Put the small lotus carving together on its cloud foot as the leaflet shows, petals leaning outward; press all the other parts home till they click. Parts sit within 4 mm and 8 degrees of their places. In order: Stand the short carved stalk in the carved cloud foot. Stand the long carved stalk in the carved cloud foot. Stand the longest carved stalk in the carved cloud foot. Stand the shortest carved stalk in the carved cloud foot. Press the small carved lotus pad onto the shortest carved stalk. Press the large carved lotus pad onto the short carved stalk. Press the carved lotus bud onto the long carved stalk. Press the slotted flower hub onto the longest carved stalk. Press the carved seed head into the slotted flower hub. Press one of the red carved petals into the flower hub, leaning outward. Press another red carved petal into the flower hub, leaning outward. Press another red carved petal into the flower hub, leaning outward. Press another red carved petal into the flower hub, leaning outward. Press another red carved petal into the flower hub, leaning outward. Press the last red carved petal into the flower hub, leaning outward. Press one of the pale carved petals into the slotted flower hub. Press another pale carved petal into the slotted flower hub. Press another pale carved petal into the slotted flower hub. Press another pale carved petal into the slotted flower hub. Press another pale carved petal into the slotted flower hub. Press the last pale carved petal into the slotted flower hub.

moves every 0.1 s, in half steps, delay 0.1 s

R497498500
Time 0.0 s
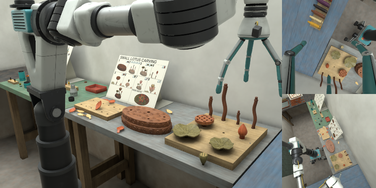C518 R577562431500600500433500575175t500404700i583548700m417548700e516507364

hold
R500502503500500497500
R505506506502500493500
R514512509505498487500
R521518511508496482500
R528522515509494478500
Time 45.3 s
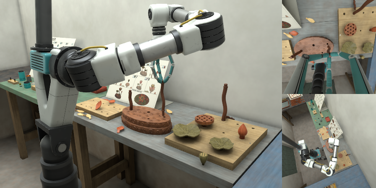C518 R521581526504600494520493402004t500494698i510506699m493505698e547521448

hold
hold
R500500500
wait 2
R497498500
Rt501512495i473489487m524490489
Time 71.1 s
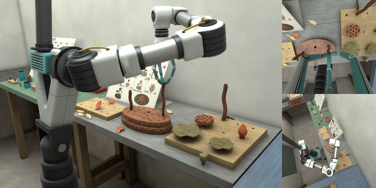C518 R522583529501600498519498402005t500494698i511506699m493504698e549526447

R500498500496500498500
R500498500496500498500
R499500501496500498500
hold
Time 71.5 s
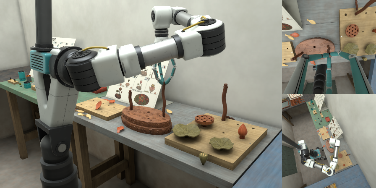C518 R523583528502600496519496402005t500494698i511506699m493504698e549526448

hold
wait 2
R499498499
R502500496
hold
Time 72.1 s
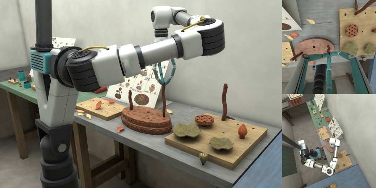C518 R523583528502600495519495402005t500494698i511506699m493504698e548526449

R502500496
hold
hold
hold
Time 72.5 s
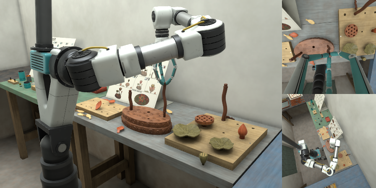C518 R523583528502600495519495402005t500494698i511506699m493504698e549526448

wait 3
R497500500
R496504501t500509497i485491494m514493494
R497506500
R497508500
R497512500
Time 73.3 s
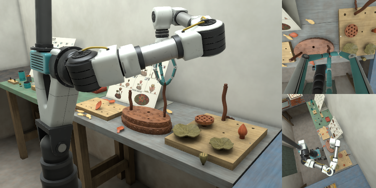C518 R523583528502600495519495402005t500494698i511505699m493505698e549526448

R497516500
R499522501
R499498501
R500498500t500510496i484492494m513492495
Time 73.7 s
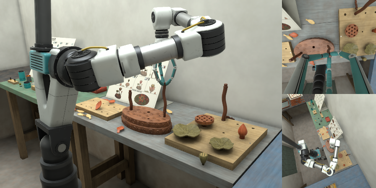C518 R523584528502600495519495402005t500494698i511505698m493505698e549526448

hold
hold
hold
hold
R497498500
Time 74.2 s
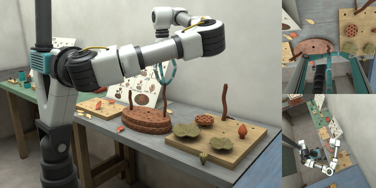C518 R523584528502600495519495402005t500494698i511505699m493505698e549526448

hold
R496496501
hold
R494496503
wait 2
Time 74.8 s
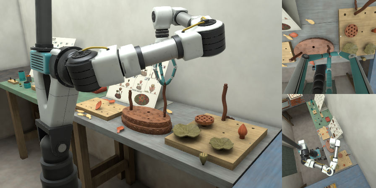C518 R523583528502600495519495402005t500494698i511505699m493505698e549526449

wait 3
Rt500509497i485491494m514492494
hold
hold
R496500501
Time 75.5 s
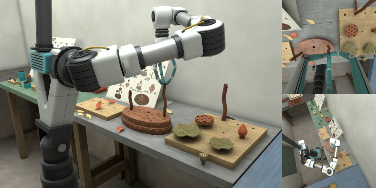C518 R523583528502600495519495402005t500494698i511505699m493504698e549526449

hold
R497500503
R497500503
hold
R496502501
R497504500
